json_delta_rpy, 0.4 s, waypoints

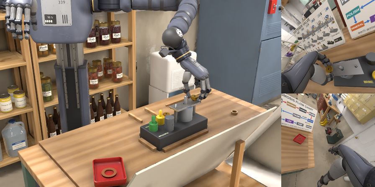R 506 -5 1224, 0 0 -100, 100 0 0, 96, tips 15 -12 123, 21 106 124, 4 106 125, -13 107 122, -28 104 102. L 464 530 978, 0 -1 -100, -54 -84 1, 27, tips 15 -26 124, 23 -68 126, 7 -68 126, -10 -41 61, -22 -40 56. Base. Camera 1510 294 1445, -92 4 -40, 4 100 0

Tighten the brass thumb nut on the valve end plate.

{"right": {"position": {"x": 0.7, "y": -0.3, "z": -0.3}, "thumb": {"thumb_x": -0.1, "thumb_y": 0.0, "thumb_z": 0.0}}, "left": {"position": {"x": 1.1, "y": 0.5, "z": 1.8}, "rotation": {"roll": 0.6, "pitch": -0.1, "yaw": 49.2}, "grip": 0.29, "thumb": {"thumb_x": -0.4, "thumb_y": -0.1, "thumb_z": 0.0}, "index": {"index_x": 0.0, "index_y": 0.1, "index_z": 0.0}, "middle": {"middle_x": 0.0, "middle_y": -0.1, "middle_z": 0.0}, "ring": {"ring_x": 0.0, "ring_y": 0.5, "ring_z": 3.7}, "little": {"little_x": 0.1, "little_y": 0.2, "little_z": 3.8}}}
